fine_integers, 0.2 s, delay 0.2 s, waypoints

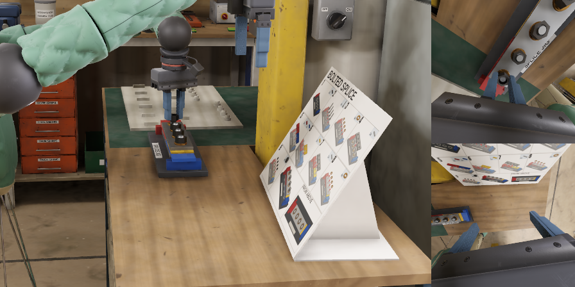R 605 -713 332, 0 0 -100, 0 -100 0, 110. L 568 -239 87, 0 0 -100, -97 -26 0, 23. Camera 164 -1978 581, 27 91 -30, 96 -28 3
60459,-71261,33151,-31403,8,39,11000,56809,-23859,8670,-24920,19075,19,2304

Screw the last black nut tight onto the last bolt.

60393,-71314,33155,-31414,19,52,11000,56668,-23835,8510,-14048,28077,12,18
